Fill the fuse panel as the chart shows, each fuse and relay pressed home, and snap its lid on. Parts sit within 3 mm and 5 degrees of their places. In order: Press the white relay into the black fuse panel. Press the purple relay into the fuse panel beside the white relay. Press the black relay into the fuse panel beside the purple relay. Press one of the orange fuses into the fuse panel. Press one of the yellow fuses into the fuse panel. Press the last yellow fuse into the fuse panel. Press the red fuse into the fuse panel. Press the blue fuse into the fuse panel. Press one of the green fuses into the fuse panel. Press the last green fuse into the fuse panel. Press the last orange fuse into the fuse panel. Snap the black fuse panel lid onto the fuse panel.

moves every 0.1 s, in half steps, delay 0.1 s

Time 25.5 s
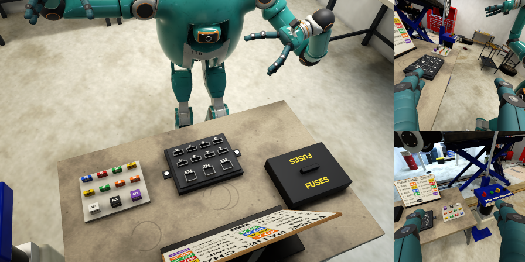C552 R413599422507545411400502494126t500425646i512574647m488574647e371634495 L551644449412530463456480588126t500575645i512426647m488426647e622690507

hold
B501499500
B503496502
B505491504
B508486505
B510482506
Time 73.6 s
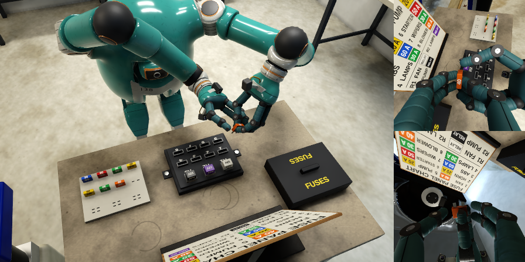C552 R525647372548498412579545542042t500470646i512529647m488529647e452592403 L529644371459583462446511583002t500510645i512491646m488491646e579642446

hold
R500500502 L502498502
R500500502 L509484507
L516470514
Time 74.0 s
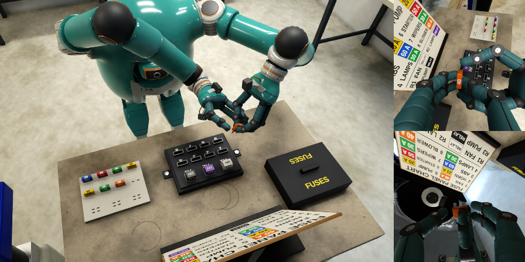C552 R524647372548498412579545542042t500470646i512529647m488529647e452592403 L529643371459583463446511583002t500510645i512491646m488491646e579642446

L515474520503502494500
L505494522506504487500
R498500500 L490530519511508478500e500478502
Rt500505500i500495500m500496500 L478562517515510472500e495482495
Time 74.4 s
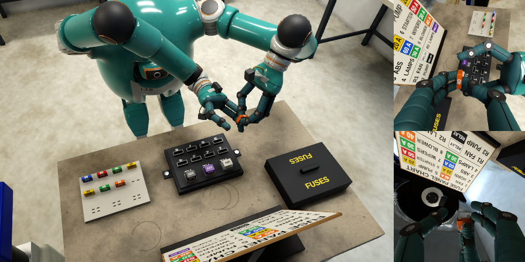C552 R524648373548499413578546542043t500470646i512529647m488531647e452592403 L531641376466588467449512585002t500510644i512491646m488490646e579636447

R494494499501504496500t500505499i500496499m500494499 L470578520518510467500t500467478i500528483m500529483e490492487
R485494492507510491500t500517495i500487497m500482497 L466588520520510467500e488494481
R472488485512516484500t500527488i500475492m500469492e490492497 L471592522520510467500t500468478i500528484m500530484e485492480
R463478479515524478500t500532483i500465488m500460488e486480504 L471606524522508469500e481498476
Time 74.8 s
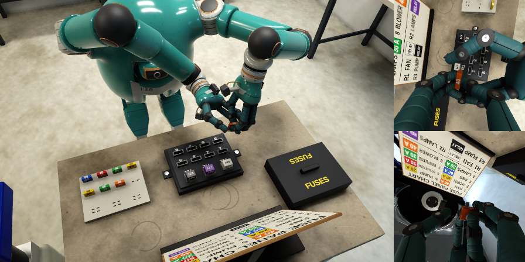C552 R522652374546504412579544543038t500480643i512533647m488537647e452593403 L526652379483596476458515589002t500508643i512490646m488488645e577633444

R500500500500500500500t500521488m500461488e500500500 L500500500500500500500e500500500
R510492501494494503500t500510495i500462486m500460488e500502498 L510488499497498508500m500531488e507508507
Rt500514493i500469488m500464489
Rt500519490i500473490m500469491
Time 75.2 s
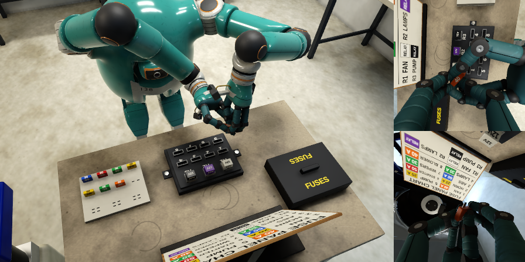C552 R521654376546507412578543545018t500491638i512524647m488529645e452593403 L524654379488597478462516591000t500505642i512490647m488490644e575631442

Rt500520489m500469491
Rt500483507i500500499m500495501
Rt500469508i500509499m500503501
R495496493t500456505i500520498m500512500 Lt500472481i500529483
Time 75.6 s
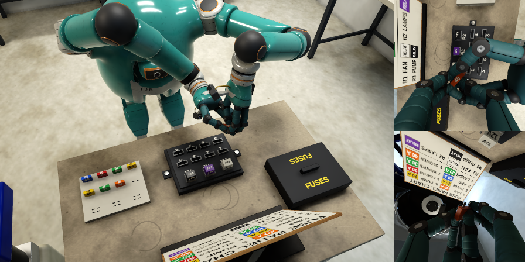C552 R520655376546507412579543544032t500480644i512526647m488532647e453593403 L524654379488597478461516591000t500505642i512490647m488490645e575631442

Rt500464500i500526497m500518499
Rt500485499i500525497m500516499
R500498498500502498500t500499500i500519497m500511499
Rt500505501i500503500m500501500 Lt500477486i500525486m500521490
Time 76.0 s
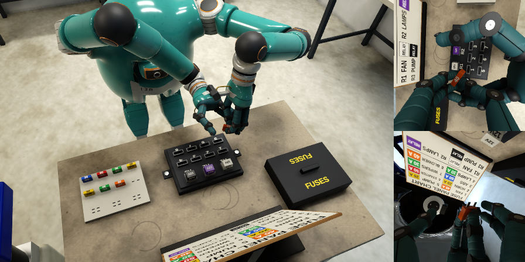C552 R520654375545507411580542543085t500450645i512553645m488550646e452593403 L524655379488597478460516591000t500505642i512490647m488491645e575631442

Ri500494502m500496501 Lt500481490i500522489m500518492
R498500502i500491502m500495501 Li500522488
hold
R499500504m500498500
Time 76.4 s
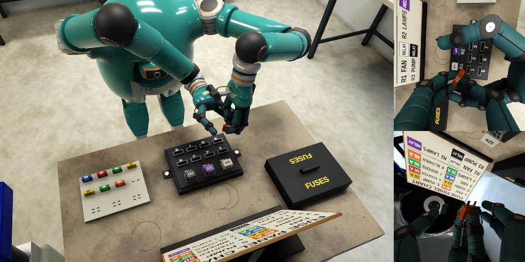C552 R520654375545506411580542543076t500453646i512547646m488547647e452593403 L524655379488597478460516590000t500506643i512490647m488492646e575631442

hold
R499500504
hold
hold
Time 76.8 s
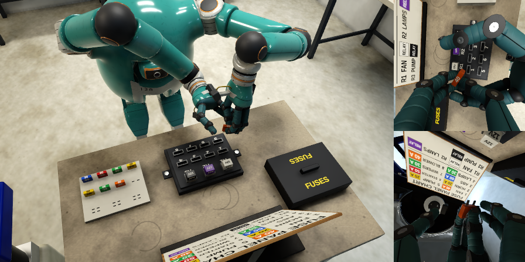C552 R519654376545507411580542543076t500453646i512546646m488546647e452593403 L524655379488597478460516590000t500506643i512490647m488492646e575631442

R500500502
hold
R498498502
hold
hold
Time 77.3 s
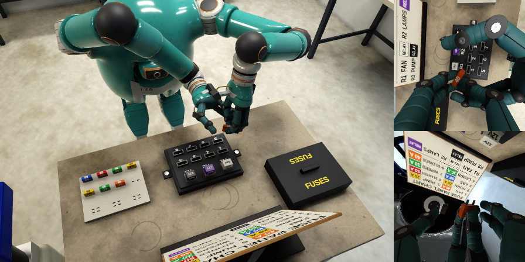C552 R519654376545507411580542543076t500453646i512546646m488546647e452592403 L524655379488597478460516590000t500506643i512490647m488492646e575631442

hold
hold
Lt500480488i500521489m500518490
hold
R500500502
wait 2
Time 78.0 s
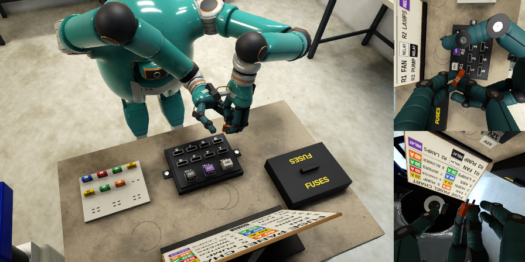C552 R519654376545507411580542543076t500453646i512546646m488546647e453592403 L524655379488597478460516590000t500506643i512490647m488492645e575631442

R496502502
R488506520
R479510539
R470512548
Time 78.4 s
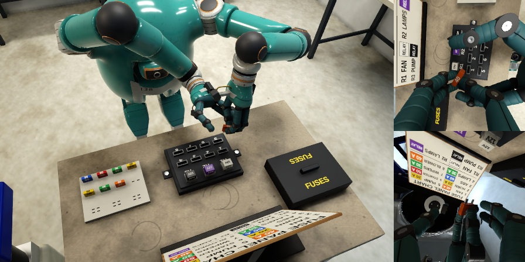C552 R517655381545506411580541543076t500453646i512546646m488546647e454592405 L524655379488597478460516590000t500506643i512490647m488492645e575631442

R463512545502502500500e516488532
R459506525509510493500e507484523
R454502506517520488500
R450500488520524485500
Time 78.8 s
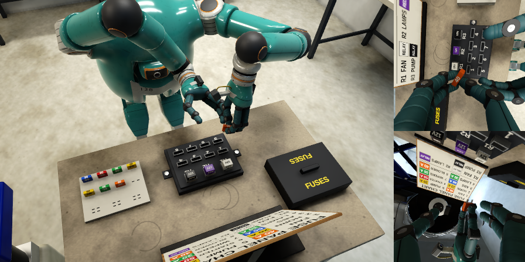C552 R508656387539510408585535540076t500453646i512546646m488546647e455590408 L524654379488597478460516590000t500506643i512490647m488492645e575631442

R447502479522524485500
R447498479522524483500
R445496479522526483500
R445498479522524485500
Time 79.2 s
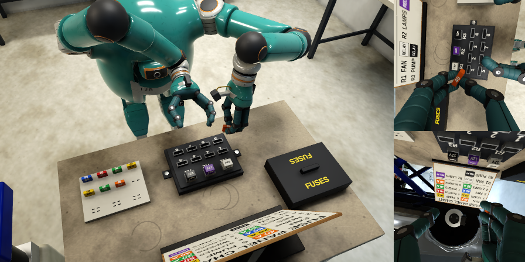C552 R495657382523522405595518527076t500453646i512546646m488546647e446589400 L524655379488597478460516590000t500506643i512490647m488492645e575631442

R447498479522524485500 L500502500500498500500
R447500479522524483500e451482482 L498510502502492498500
R447502481522524483500e450478488 L497520506501486496500
R445502483522526485500e447486483 L497526508501482496500
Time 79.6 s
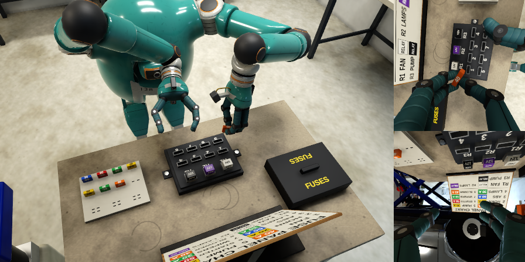C552 R483657378510536407599502512076t500453646i512546646m488546647e435586395 L524657380491597478455516588000t500506643i512490647m488492645e575632442

R447504483522526485500t500502500i500495500m500496500 L497530508501480496500
R460504485522524485500t500510500i500488500m500488500 L497530508501480496500m500519490
R470504490522524483500i500488500m500488500 L495530509501478496500
R479502493522524483500t500511500i500488500m500488500 L495530509501478496500
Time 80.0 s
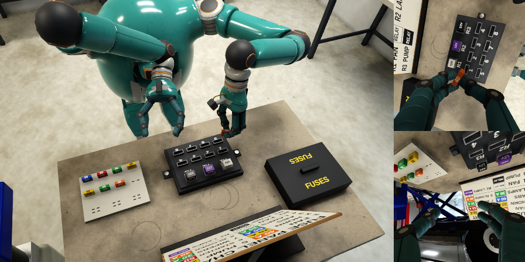C552 R474658375500549413599491495064t500458646i512539646m488540647e426586391 L523663381496598478444516581000t500506643i512490647m488492645e576633442

R481502492522524485500t500512500i500488500m500488500 L497532508501478496500
R479504493520524485500t500512500i500488500m500488500 L497530508502480498500e500496500
R479504493520524483500t500512500i500488500m500488500 L495530509502480498500e500486502
R479504493522524483500t500504499i500499500m500499500 L497530508501478496500e498492498
